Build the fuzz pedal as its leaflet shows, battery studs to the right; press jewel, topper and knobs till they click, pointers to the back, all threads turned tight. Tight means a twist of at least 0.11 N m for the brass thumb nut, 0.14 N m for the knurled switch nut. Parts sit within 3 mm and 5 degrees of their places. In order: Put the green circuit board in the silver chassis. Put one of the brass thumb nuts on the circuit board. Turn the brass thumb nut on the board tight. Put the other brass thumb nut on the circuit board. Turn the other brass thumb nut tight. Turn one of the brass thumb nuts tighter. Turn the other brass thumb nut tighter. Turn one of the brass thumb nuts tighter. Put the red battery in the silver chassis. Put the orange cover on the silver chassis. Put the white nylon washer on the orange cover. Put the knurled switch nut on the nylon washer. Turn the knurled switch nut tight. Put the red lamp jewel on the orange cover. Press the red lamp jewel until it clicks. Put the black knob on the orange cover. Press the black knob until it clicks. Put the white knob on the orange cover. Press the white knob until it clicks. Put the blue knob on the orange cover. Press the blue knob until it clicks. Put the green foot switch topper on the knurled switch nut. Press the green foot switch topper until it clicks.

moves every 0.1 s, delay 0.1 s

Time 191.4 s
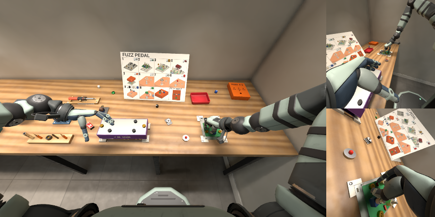C551 R558648330500600500451500587011t513523604i513557605m506537562r492534555e587536287 L438604307550567444425500433080t513510603i518411604m503411605r489410602e392529264 E500552

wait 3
Rt500499500
Rt499494501i499505501
Rt499487502i499517502
Rt500476501i500522501
Rt501475499i500521498
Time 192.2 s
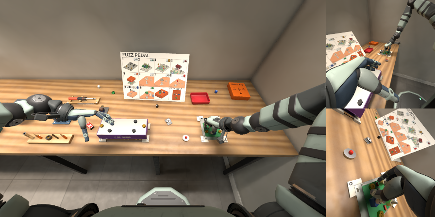C551 R558648330500600500451500587026t512514606i512568607m506537562r492534555e587536287 L438604307550567444425500433080t513510603i518411604m503411605r489410602e392529264 E500552

Rt501482498i501516496
Rt500489498
Rt500494498
hold
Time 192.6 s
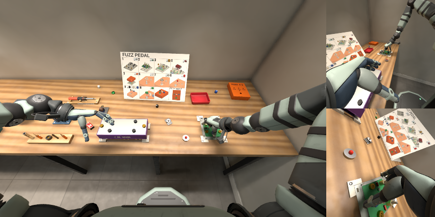C551 R558648330500600500451500587057t513491604i513585605m506537562r492534555e587536287 L438604307550567444425500433080t513510603i518411604m503411605r489410602e392529264 E500552

hold
hold
hold
R501497499t500506501i500499500
R501494499t500509500i500496500
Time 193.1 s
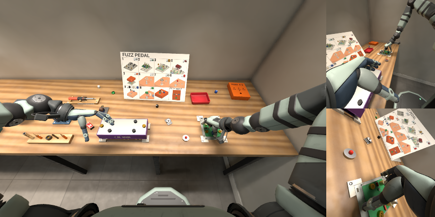C551 R558648330500600500451500587059t513490603i513585605m506537562r492534555e587536287 L438604307550567444425500433080t513510603i518411604m503411605r489410602e392529264 E500552

R500491499t500512495i500494495
R500488499t500512490i500493490
R501480499500501501500t500511488i500494488
R502473499499503502500t500510491i500494489
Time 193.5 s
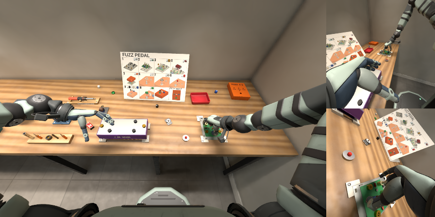C551 R559644330500600500451500587038t513505597i513574600m506537562r492534555e586531283 L438604307550567444425500433080t513510603i518411604m503411605r489410602e392529264 E500552

R506472499498508504500t500510496i500493494
R510474500497513507500t501510498i501491497
R512481500496515508500t500504499i501490499
R513489499496516509500t500502500i501495500
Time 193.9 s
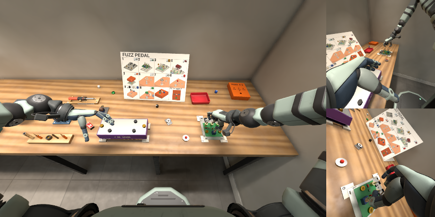C551 R561632330492600497464499593021t514517591i513564592m506537562r492534555e588524275 L438604307550567444425500433080t513510603i518411604m503411605r489410602e392529264 E500552

R513496499497516509500i501495500
R513502499498515509500i500497500
R513504499499516509500t500502500
R513505499500516510500t500500499
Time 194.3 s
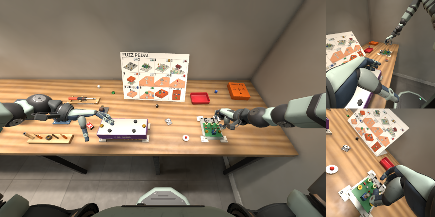C551 R567631330476597497490500600017t514518591i514558591m506537562r492534555e593526271 L438604307550567444425500433080t513510603i518411604m503411605r489410602e392529264 E500552

R512506499500516510500t500503499i500496499m500499499r500500499
R512508498500516509500t501502500i500501500m500499500r500500501
R512515498501515509500t500502500i500499500r500500501
R512522498501515509500i500502500
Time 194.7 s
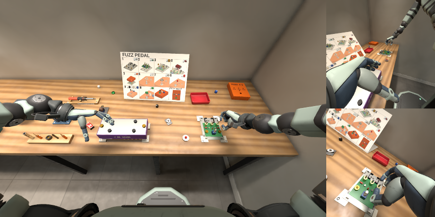C551 R571634330463593504511500599013t514520590i514557591m506536562r492534555e601532270 L438604307550567444425500433080t513510603i518411604m503411605r489410602e392529264 E500552

R511527498502515508500i500501500
R509528498502513507500
R507523498502509506500
R505515499502506503500
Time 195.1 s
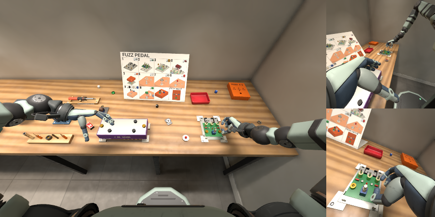C551 R575646330454588515532501595013t514521590i514558591m506536562r492534556e608545271 L438604307549567444425500433080t513510603i518411604m503411605r489410602e392529264 E500552

R502508499501503501500
hold
hold
hold
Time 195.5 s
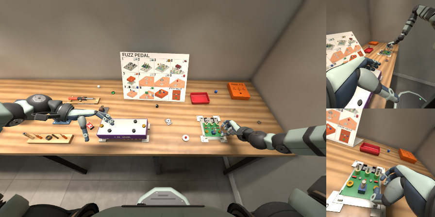C551 R576649330453587518535500594013t514521590i514558591m506536562r492534556e609547271 L438604307549567444425500433080t513510603i518411604m503411605r489410602e392529264 E500552

R499507498
R498515498500501500500
R499516499
R500512499
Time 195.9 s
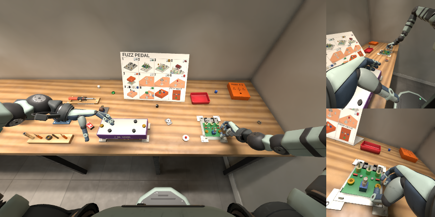C551 R575654330453587518536500593013t514521590i514558591m506536562r492534556e610552273 L438604307549567444425500433080t513510603i518411604m503411605r489410602e392529264 E500552

R500507499
hold
hold
hold
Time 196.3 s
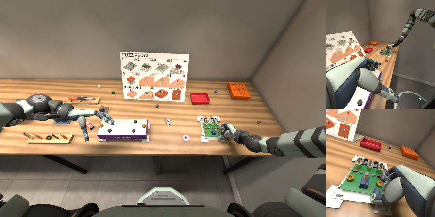C551 R575656330453587518536500593013t514521590i514558591m506536562r492534556e610554274 L438604307549567444425500433080t513510603i518411604m503411605r489410602e392529264 E500552

Rt501501500i500499500
Rt501504500i501496500
hold
Rt500504500i500496500
Ri499500500
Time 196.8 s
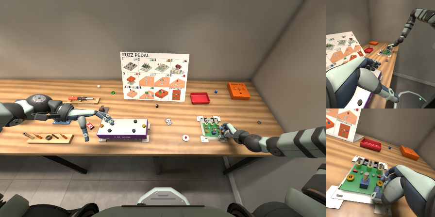C551 R575656330453587518536500593007t515525590i515554591m506536562r492534556e610554274 L438604307549567444425500433080t513510603i518411604m503411605r489410602e392529264 E500552

hold
Rt500502500i500501500
Rt500502500
Rt500502500
Rt500502500
hold
R500499499t500497500
Rt501505497i502492497m500500499r500500498
Rt502514492i503484492m500500497
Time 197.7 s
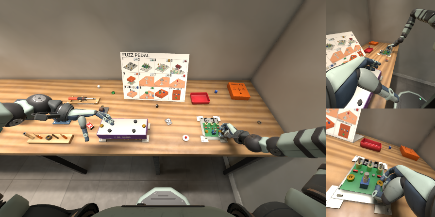C551 R575656330453587518536500593006t515527590i515555591m506536562r492534556e610554274 L438604307549567444425500433080t513510603i518411604m503411605r489410602e392529264 E500552

Rt503520488i504480488r500500497
Rm500500497
Rt503520488m500500497r500500498
Rr500500498
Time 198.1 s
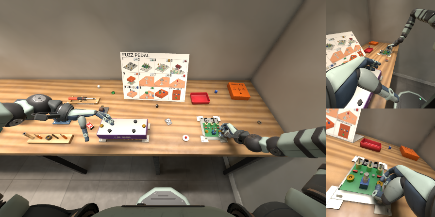C551 R575656330453587518536500593003t515529590i515553591m506536558r492534552e610554274 L438604307549567444425500433080t513510603i518411604m503411605r489410602e392529264 E500552

Ri504480487m500500497r500500498
R500500499500501500500r500500498
R499500499500505500500
R499500498500510500500m500501498r500501498
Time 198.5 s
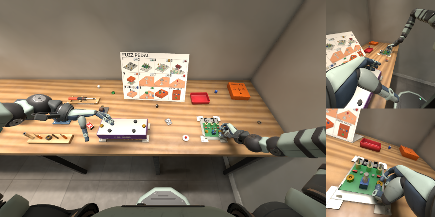C551 R575656330454587519539500592003t515529590i516553592m506536555r492534550e610554274 L438604307549567444425500433080t513510603i518411604m503411605r489410602e392529264 E500552

R499500498500513500500
R499500499500513500500
R500500499501514500500m500501499r500501498
R500500499501514500500
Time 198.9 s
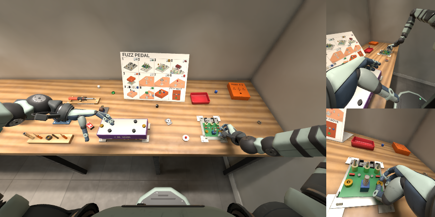C551 R576656330459586530559500581003t513530590i516553592m506538553r492535548e609554276 L438604307549567444425500433080t513510603i518411604m503411605r489410602e392529264 E500552

R500500499500514500500
R500500499499513500500
R500500498500513500500e493502509
R500501498500513500500
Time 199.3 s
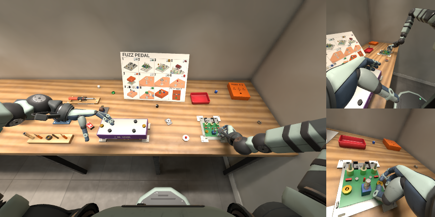C551 R576656330465587536572500569003t513530589i516553592m506538553r492536547e606554279 L438604307550567444425500433080t513510603i518411604m503411605r489410602e392529264 E500552

R500501498500513500500
R500500498500513500500
R501500498500508500500
hold
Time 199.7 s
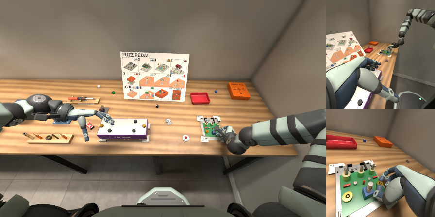C551 R576656330472587541583500556003t512530589i516553592m506538553r492536547e602555284 L438604307550567444425500433080t513510603i518411604m503411605r489410602e392529264 E500552

R501500498
Rt506518489i503479485r500501500
Rt505514492i502483489
Rt502505498i501494497r500499500
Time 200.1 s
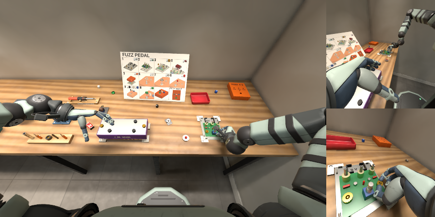C551 R576656330472587541583500556003t512530589i516553592m506538553r492536547e602555284 L438604307549567444425500433080t513510603i518411604m503411605r489410602e392529264 E500552

Rt500499500i500501500r500499500
hold
Rt499498500
Ri500501500
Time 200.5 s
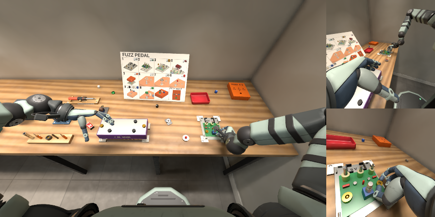C551 R576656330472587541583500556006t512528589i516555593m506538553r492535547e602555284 L438604307549567444425500433080t513510603i518411604m503411605r489410602e392529264 E500552

Rt500497500i500503500
Rt500497500i500504499
Rt500496500i499502499m500500501r500500501
Rt501497501i499500500m500499504r500499504
R500500499500499500500t502497501i499498500m500500505r500498505
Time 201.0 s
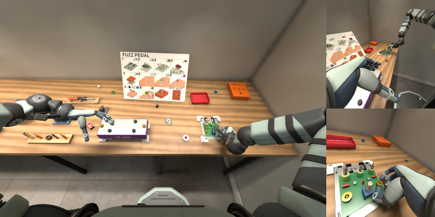C551 R576656330472587541583500556011t512525590i515558592m506538554r492535548e602555284 L438604307549567444425500433080t513510603i518411604m503411605r489410602e392529264 E500552

R500500499500494500500m500500505r500498505
R501500500500487500500m500500505r500500505
R501499500500484501500
R501498500501484501500m500499503
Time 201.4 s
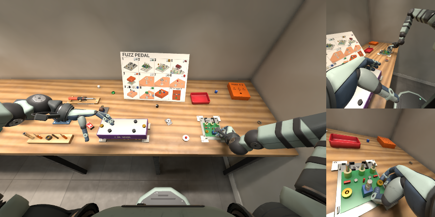C551 R576656330466587536573501568011t514523590i515557592m506537561r492534555e605554280 L438604307550567444425500433080t513510603i518411604m503411605r489410602e392529264 E500552

R501499500501484500500r500500501
R500499500500483500500
R500499500500483500500
R500499500501484500500
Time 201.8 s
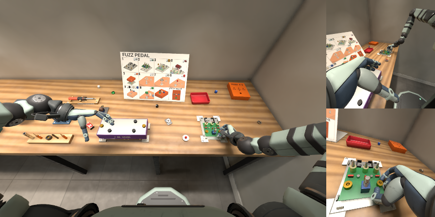C551 R575656330458587526554501584011t514523590i515556592m506537562r492534556e608553276 L438604307549567444425500433080t513510603i518411604m503411605r489410602e392529264 E500552

R500499499501484500500
R501499499500485500500
R501499499500491500500
R500499499500497500500i499500500
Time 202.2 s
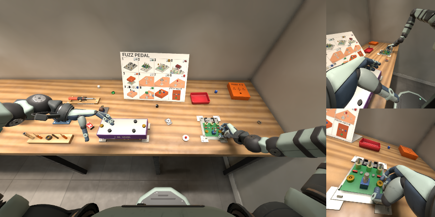C551 R575656330453587518536500593011t514523590i515556592m506536562r492534556e609553275 L438604307549567444425500433080t513510603i518411604m503411605r489410602e392529264 E500552

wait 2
Rt500501500i500499500
Rt501504500i501495500
Rt501505500
Ri500499499
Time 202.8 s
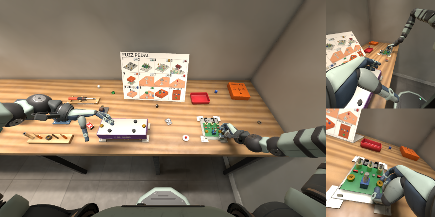C551 R575656330453587518536500593008t514525590i515554592m506536562r492534556e609553274 L438604307549567444425500433080t513510603i518411604m503411605r489410602e392529264 E500552

Rt500502500
Ri500501499
Rt500501500
Rt500502500
Rt500503500
hold
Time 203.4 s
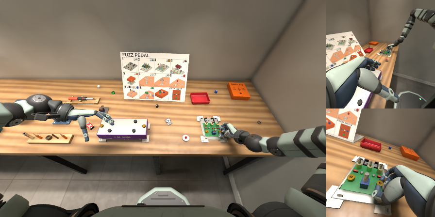C551 R575656330453587518536500593004t515529591i515555591m506536562r492534556e609553275 L438604307549567444425500433080t513510603i518411604m503411605r489410602e392529264 E500552

Rt500500499i500497499
Rt501508495i502489495m500500498r500500498
Rt502516489i503482490m500500497
Rt503519488i504481488r500500497
Rt502520487i503480487m500500497
Rr500500498
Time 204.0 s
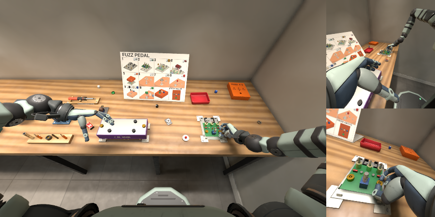C551 R575656330453587518536500593003t515530590i516554591m506537559r492534553e609553274 L438604307549567444425500433080t513510603i518411604m503411605r489410602e392529264 E500552

Rm500500497r500500498
Rr500500498
hold
Rm500500498r500500498
R499500499500504500500
R499500499500510500500
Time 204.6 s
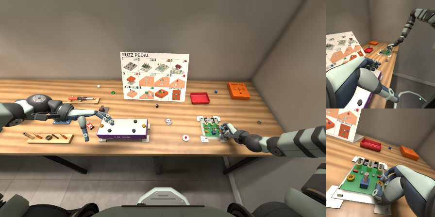C551 R575656330454587519538500592002t515530590i515554592m506537555r492534549e609553275 L438604307549567444425500433080t513510603i518411604m503411605r489410602e392529264 E500552

R499500499500513500500m500501498r500501498
R500500499500514500500
R500500499500514500500
R500500499500513500500
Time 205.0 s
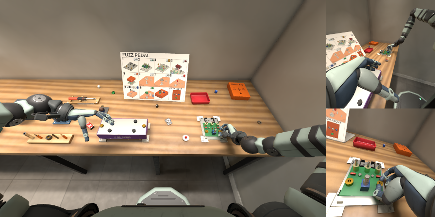C551 R575656330458587527554501584003t513530590i516554592m506538553r492535547e608553277 L438604307549567444425500433080t513510603i518411604m503411605r489410602e392529264 E500552

R500501499500513500500t505519487r500501499e496503506
R501501499500514500500
R501501499500514500500
R501501498500513500500
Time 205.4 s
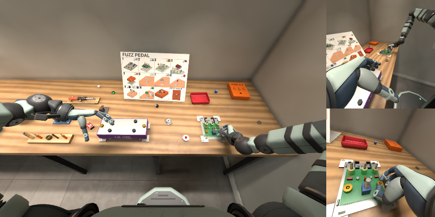C551 R576656331465587535572501570003t513531590i516554592m506538553r492536546e606553280 L438604307550567444425500433080t513510603i518411604m503411605r489410602e392529264 E500552

R500501498500513500500
R500501498500513500500
R501500498500509500500
R501500498500504500500
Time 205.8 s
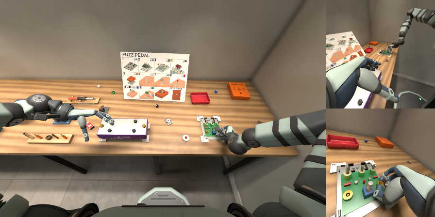C551 R576655330471586541582500558002t512531589i516554592m506538553r492536546e602554284 L438604307550567444425500433080t513510603i518411604m503411605r489410602e392529264 E500552

hold
hold
Rt506516490i503481487
Rt503507497i501491496
